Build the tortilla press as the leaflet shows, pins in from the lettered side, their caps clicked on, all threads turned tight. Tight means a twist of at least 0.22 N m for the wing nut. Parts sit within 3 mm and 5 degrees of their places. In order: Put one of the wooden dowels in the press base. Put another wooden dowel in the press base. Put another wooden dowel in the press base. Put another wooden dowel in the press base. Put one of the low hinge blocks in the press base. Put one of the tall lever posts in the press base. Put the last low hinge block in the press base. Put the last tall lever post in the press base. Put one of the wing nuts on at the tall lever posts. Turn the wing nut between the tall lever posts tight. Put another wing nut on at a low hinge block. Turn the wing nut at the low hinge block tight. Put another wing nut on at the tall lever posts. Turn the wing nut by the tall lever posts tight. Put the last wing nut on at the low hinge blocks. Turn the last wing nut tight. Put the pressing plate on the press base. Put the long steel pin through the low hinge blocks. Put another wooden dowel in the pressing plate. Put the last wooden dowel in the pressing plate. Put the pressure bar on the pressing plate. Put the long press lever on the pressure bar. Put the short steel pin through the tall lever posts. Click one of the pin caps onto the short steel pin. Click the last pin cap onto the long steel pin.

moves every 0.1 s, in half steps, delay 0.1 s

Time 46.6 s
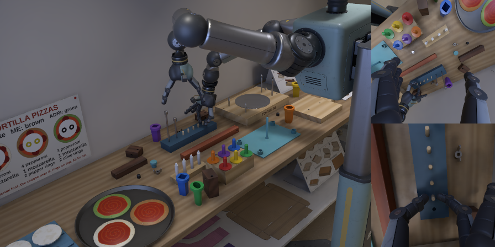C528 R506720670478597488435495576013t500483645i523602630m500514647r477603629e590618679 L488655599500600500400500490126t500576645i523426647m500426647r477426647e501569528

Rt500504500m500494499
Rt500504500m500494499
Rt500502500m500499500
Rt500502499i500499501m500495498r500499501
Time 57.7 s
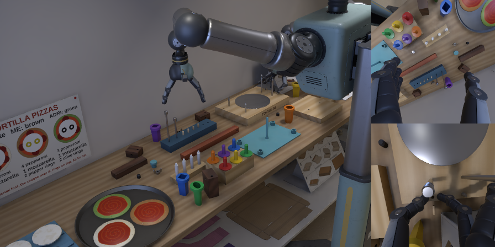C528 R607715743479597487434496575015t500482645i523602629m500515647r477601631e679606719 L488655600500600500400500490126t500576645i523426647m500426647r477426647e501569528

R502434497
R501438498
R502452497e503478499
R501474498
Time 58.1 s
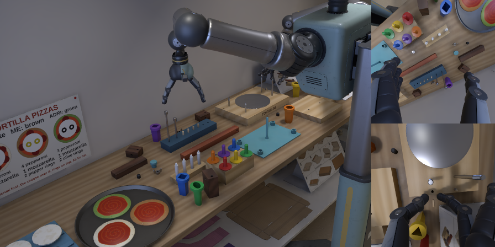C528 R607702743479597487435496575015t500482645i523602629m500515647r477601631e682601718 L488655599500600500400500490126t500576645i523426647m500426647r477426647e501569528

hold
R501500498
hold
Rm500501500
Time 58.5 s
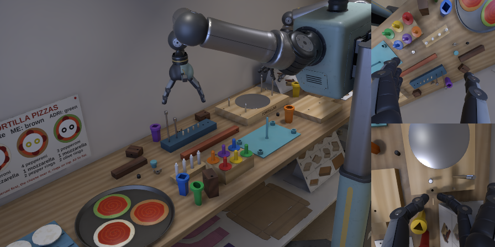C528 R607700743479597487434496575015t500482645i523602629m500515647r477601631e682600718 L488655600500600500400500490126t500576645i523426647m500426647r477426647e501569528

Rt500492503m500509502
Rt500477506m500527505
Rt500455503m500545502
Rt500450497m500547497
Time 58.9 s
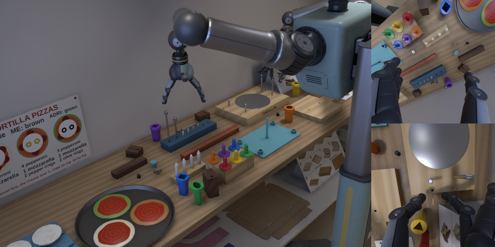C528 R607700743479597487434496575076t500455651i523602629m500549652r477601631e682600718 L488655599500600500400500490126t500576645i523426647m500426647r477426647e501569528

Rt500461495m500534495
Rt500478495
Rt500490497
Rm500502499
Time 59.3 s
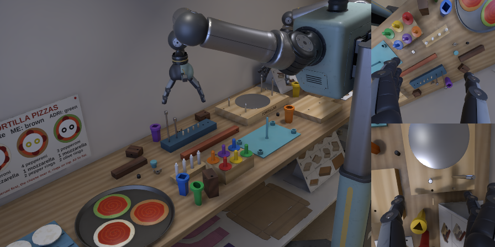C528 R607700743479597487434496575126t500426646i523602629m500573647r477601631e682600718 L488655600500600500400500490126t500576645i523426647m500426647r477426647e501569528

R502494497500498500500t500500499m500499500
R502474497500492500500t500504499m500495499
R501454498500480500500t500507499m500492499
R498450499500462500500t500509499m500490499
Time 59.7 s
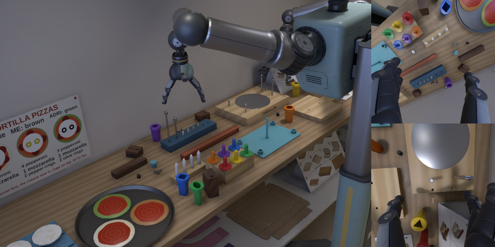C528 R608695743480597486429496570120t500430645i523602629m500568647r477601631e682598718 L488655600500600500400500490126t500576645i523426647m500426647r477426647e501569528

R498454499501446498500t500510500m500490500
R498458499501440498500t500509500m500490500
R498458499501438498500t500507500m500489500e453468505
R501456498503436499500t500506499m500489500e453462502
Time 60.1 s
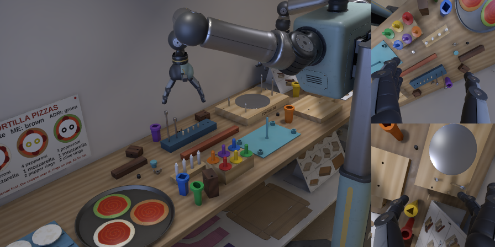C528 R607685743490597479404496528095t500441645i523602629m500554646r477601631e675593719 L488655600500600500400500490126t500576645i523426647m500426647r477426647e501569528

R501454498503436499500t500506499m500489500e454464500
R499456497500438500500t500507500m500489496e452464499
R501458498500438500500t500508500m500488491e450454495
R501458498503438499500t500509500m500489487e455450491
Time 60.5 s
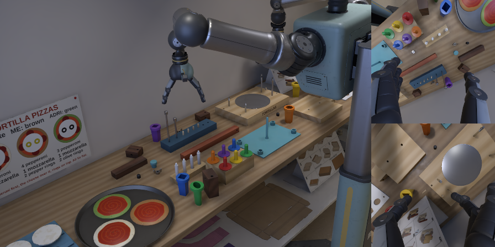C528 R607677743498597477401495487075t500447645i523602629m500540643r477601631e667584718 L488655600500600500400500490126t500576645i523426647m500426647r477426647e501569528

R503458499503436499500t500509497m500490488
R506462502502436501500t500509494m500491492
R509472504502438501500t500509491m500490497
R511496505502438501500t500509488m500490499
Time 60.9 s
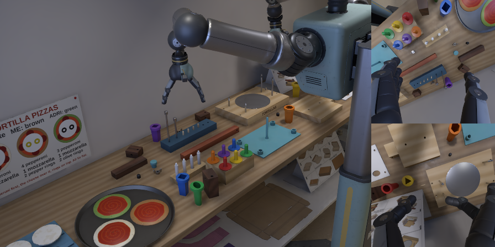C528 R608669744508598481418495443051t500459640i523602629m500528631r477601631e661576717 L488655599500600500400500490126t500576645i523426647m500426647r477426647e501569528

R511524505500438500500t500509489m500489500
R508538506500438500500t500510492m500495500
R508540506502438501500t500508497m500495500
R508538503502438501500t500507499m500497500
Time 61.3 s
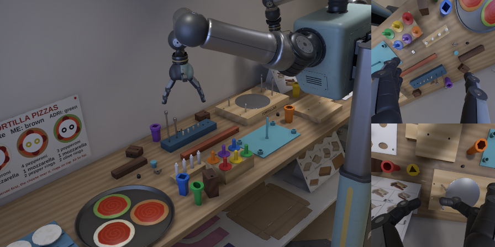C528 R610676746515598487453495412031t500470628i523602629m500519631r477601631e657577717 L488655600500600500400500490126t500576645i523426647m500426647r477426647e501569528

R509538501501436503500t500506501m500497500
R509536501501436503500t500507501
R509538501501438503500t500505500
R506538502499438502500t500505500e500528507
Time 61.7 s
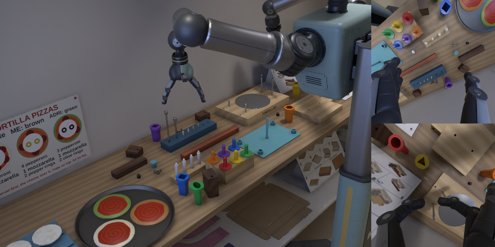C528 R611685746518598495499495400021t500477629i523602629m500516631r477601631e656578717 L488655599500600500400500490126t500576645i523426647m500426647r477426647e501569528

R508538503499438502500t500505499e504530508
R509538504499438502500t500500499m500499499e507530507
R508538503501438503500t500502498i500497502m500496498r500499500e512534508
R509540501501436503500t500502500i500501500m500501500r500502498e514536507
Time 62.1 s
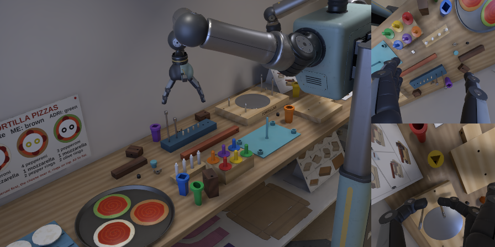C528 R613694748517598503545495411017t500480628i523602630m500515630r477600631e659585719 L488655599500600500400500490126t500576645i523426647m500426647r477426647e501569528

R509544501499442502500t500501500i500500501m500498500r500502498e513536506
R511568505500464500500t500502501i500502499m500502501r500503498e503552507
R513590509500486500500r500504496e491572506
R515600510r500503497e487574505
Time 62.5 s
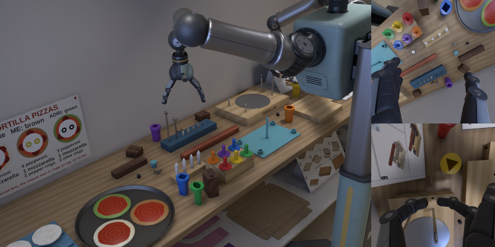C528 R615708749516599507568494427016t500482629i523603629m500515630r477601631e661596720 L488655599500600500400500490126t500576645i523426647m500426647r477426647e501570528

R513594509e488572499
R510568507e489552498
R508540503
R504518501
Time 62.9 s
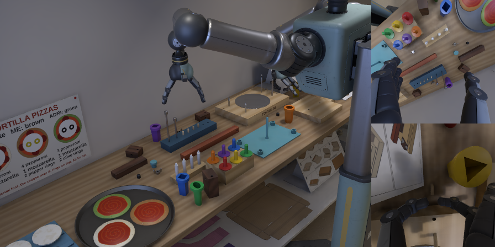C528 R617725751515599506568494427016t500482629i523603629m500516630r477603629e659607720 L488655600500600500400500490126t500576645i523426647m500426647r477426647e501569528

R504508498
R502502497
R501500498
hold
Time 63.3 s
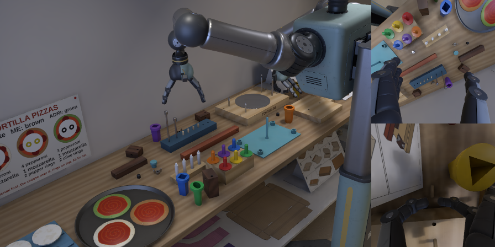C528 R617726751515599507568494427016t500482629i523603629m500516630r477603629e659608720 L488655599500600500400500490126t500576645i523426647m500426647r477426647e501569528

hold
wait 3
R504506498
R506514499502498501500
R504516501
